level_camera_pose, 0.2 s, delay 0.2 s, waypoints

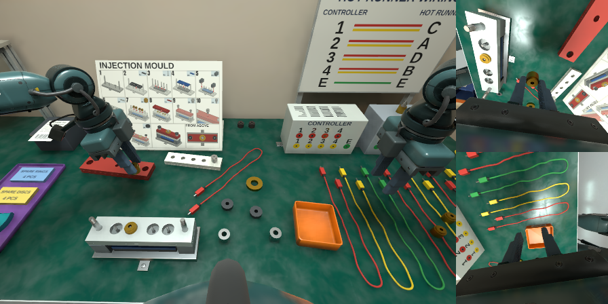R 323 344 287, 1 100 -1, -2 -1 -100, 38. L -228 373 359, 23 97 1, -1 -1 100, 25. Base. Head 0 43. Camera 527, 0 68 73, 100 0 0
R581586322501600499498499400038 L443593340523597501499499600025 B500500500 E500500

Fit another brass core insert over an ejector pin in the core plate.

R581586322501600500499500400038 L439594324523597501499499600000
